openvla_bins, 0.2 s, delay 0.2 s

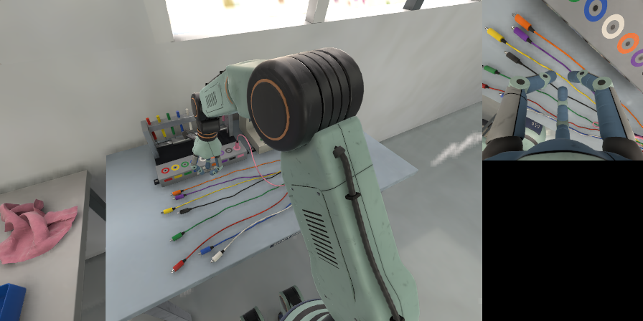R -121 32 704, -12 72 68, 84 -29 46, 22, tips 0 -20 147, 16 9 146, -17 10 146. Base. Camera 631, 0 -69 -73

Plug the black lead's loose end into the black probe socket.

115 154 116 122 129 140 30 128 125 129 131 130 129 125 130 129 128 128 128
